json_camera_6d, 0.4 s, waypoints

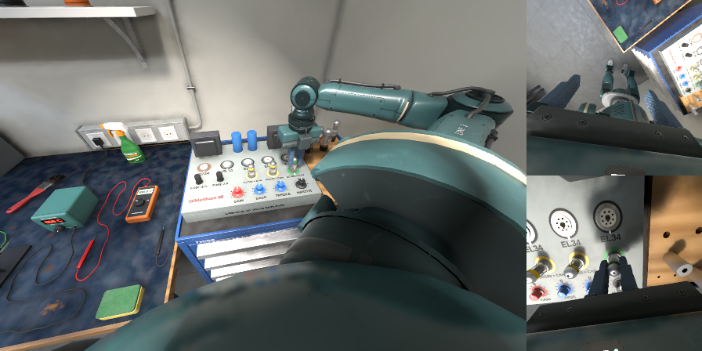R 100 -46 562, 0 71 70, 96 -19 19, 19. L -344 -40 -5, 0 71 70, 65 -53 54, 110. Base. Head -49 44. Camera 458, 0 -71 -70
{"right": {"position": [0.100, -0.046, 0.562], "rotation": [-0.271, -0.676, 0.686, 0.963, -0.190, 0.193], "gripper": 0.019}, "left": {"position": [-0.344, -0.040, -0.005], "rotation": [-0.761, -0.455, 0.463, 0.649, -0.533, 0.543], "gripper": 0.110}, "base": [0.000, 0.000, 0.000], "head": [-0.863, 0.775]}

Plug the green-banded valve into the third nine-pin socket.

{"right": {"position": [0.100, -0.038, 0.570], "rotation": [-0.271, -0.677, 0.685, 0.963, -0.189, 0.193], "gripper": 0.000}, "left": {"position": [-0.344, -0.041, -0.005], "rotation": [-0.761, -0.455, 0.463, 0.649, -0.533, 0.543], "gripper": 0.110}, "base": [0.000, 0.000, 0.000], "head": [-0.860, 0.774]}
